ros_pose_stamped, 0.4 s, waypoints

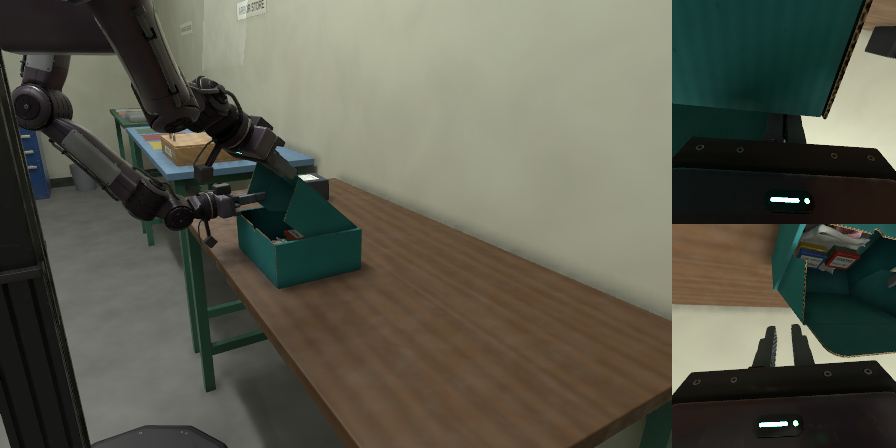R 358 -177 262, 75 25 -62, -32 95 1, 18. L 409 109 136, 100 6 4, -5 100 -6, 3. Base. Camera 32 -950 446, 46 82 -33, 87 -49 0
right_pose: {position: {x: 0.3577, y: -0.1769, z: 0.2621}, orientation: {x: -0.142, y: 0.888, z: 0.073, w: 0.432}}
right_gripper: {position: 0.0177}
left_pose: {position: {x: 0.4085, y: 0.1094, z: 0.1356}, orientation: {x: -0.041, y: 0.693, z: -0.003, w: 0.719}}
left_gripper: {position: 0.0027}
base: {forward: 0.0000, left: 0.0000, turn_left: 0.000}

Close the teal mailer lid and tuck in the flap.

right_pose: {position: {x: 0.3614, y: -0.1752, z: 0.2806}, orientation: {x: -0.148, y: 0.902, z: 0.067, w: 0.399}}
right_gripper: {position: 0.0131}
left_pose: {position: {x: 0.4094, y: 0.1089, z: 0.1350}, orientation: {x: -0.041, y: 0.695, z: -0.003, w: 0.718}}
left_gripper: {position: 0.0047}
base: {forward: 0.0001, left: -0.0002, turn_left: 0.000}
